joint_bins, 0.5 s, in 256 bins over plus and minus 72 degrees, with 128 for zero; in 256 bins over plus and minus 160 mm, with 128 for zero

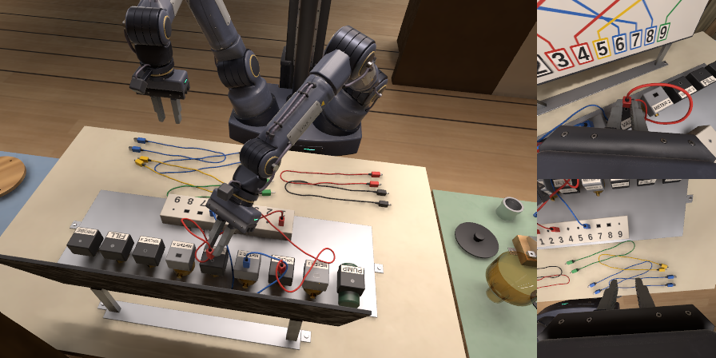R joints 6 7 8 89 -21 86 4, 412 -300 253, 0 0 -100, 0 -100 0, 31. L joints -34 59 -8 66 -22 21 14, 672 -136 117, 62 -36 -70, -50 -87 0, 14. Torso joints 475. Base. Camera 1043 18 797, -65 -7 -75, -14 99 3

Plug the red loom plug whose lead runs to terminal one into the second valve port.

128 128 128 128 128 128 128 71 128 129 128 128 128 127 128 0 128 128 128 128
